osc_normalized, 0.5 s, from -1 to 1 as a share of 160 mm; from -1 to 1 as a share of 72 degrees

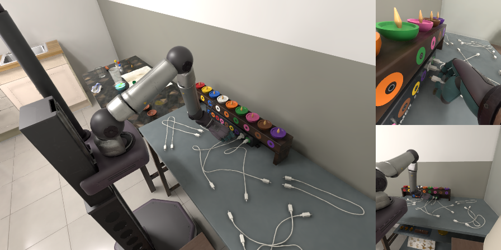R 582 -87 26, 51 -15 -85, -1 -99 17, 2, tips 18 35 107, 18 58 109, 6 45 63, -10 43 56, -22 41 51. Base. Camera 46 -650 801, 35 67 -65, 82 -55 -13

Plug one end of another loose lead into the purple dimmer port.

[0.063, 0.006, 0.007, -0.005, 0.025, 0.055, 1.00, 0.000, 0.000, 0.000, 0.000, 0.000, 0.000, 0.000, 0.000, 0.000, 0.000, 0.000, 0.000, 0.000, 0.000, 0.000, 0.000, 0.000, 0.000]
